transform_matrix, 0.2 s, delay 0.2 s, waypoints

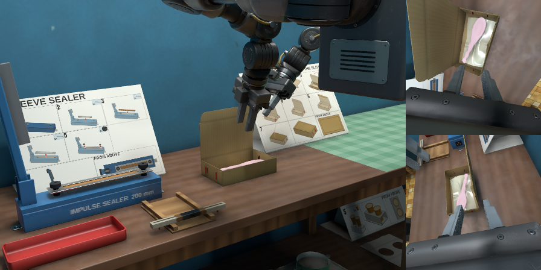R 598 -141 172, 8 69 -72, 99 -11 0, 40. L 502 22 178, 34 -4 -94, -93 12 -35, 35. Base. Camera -427 885 498, 76 -59 -27, -62 -79 -4
right matrix: 0.079 0.994 0.081 0.598 0.714 -0.114 0.691 -0.141 0.696 0.003 -0.718 0.172; gripper: 0.040
left matrix: -0.126 -0.931 0.343 0.502 -0.992 0.120 -0.039 0.022 -0.005 -0.345 -0.938 0.178; gripper: 0.035
base: 0.000 0.000 0.000

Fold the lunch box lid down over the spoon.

right matrix: 0.078 0.993 0.083 0.603 0.704 -0.114 0.701 -0.140 0.706 0.004 -0.709 0.173
left matrix: -0.125 -0.932 0.341 0.500 -0.992 0.119 -0.039 0.021 -0.004 -0.344 -0.939 0.180
